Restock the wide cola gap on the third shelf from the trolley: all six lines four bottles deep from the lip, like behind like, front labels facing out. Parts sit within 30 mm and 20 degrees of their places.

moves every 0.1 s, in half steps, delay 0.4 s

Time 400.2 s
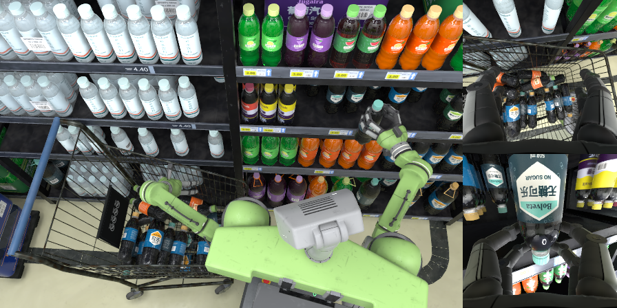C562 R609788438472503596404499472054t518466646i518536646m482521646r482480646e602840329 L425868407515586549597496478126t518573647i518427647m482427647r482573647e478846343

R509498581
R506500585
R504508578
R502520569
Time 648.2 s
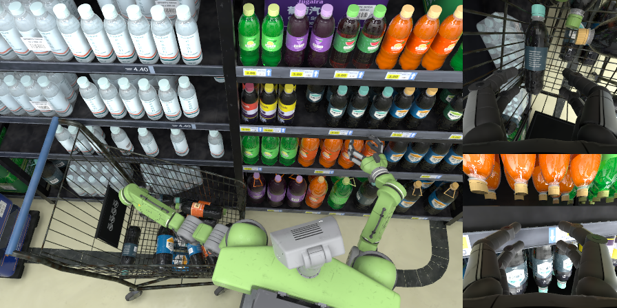C562 R608847439478525594403500477060t518462647i518538647m482537647r482463647e602889334 L375946421504596526503526403071t518544647i518456647m482456647r482544647e440889366

L494522509502498517500
L491536512501496525500
L488544515501494534500
L487550517500494537500
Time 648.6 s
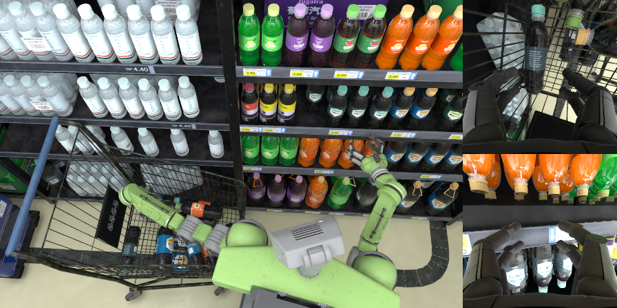C562 R608847439478525594403500477060t518462647i518538647m482537647r482463647e602889333 L375946421504596526503526404071t518544647i518456647m482456647r482544647e440889366

L485550519500494537500
L485548517502496530500
L484546514501498519500
L487542511
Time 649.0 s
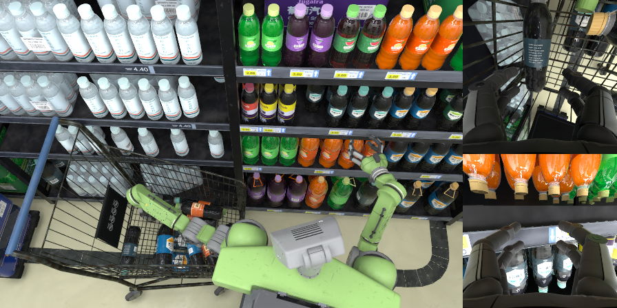C562 R608847439478525594403500477060t518462647i518538647m482537647r482463647e602889333 L372953424487595527501527404071t518544647i518456647m482456647r482544647e446895366

L487532509501500504500
L493520504
hold
hold
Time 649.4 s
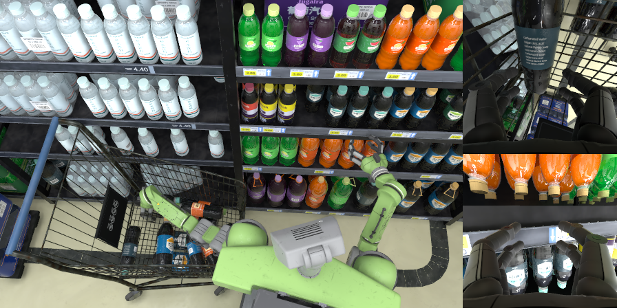C562 R608847439478525594403500477060t518462647i518538647m482537647r482463647e602889333 L369963428468591526498527404071t518544647i518456647m482456647r482544647e451899366

hold
hold
hold
hold
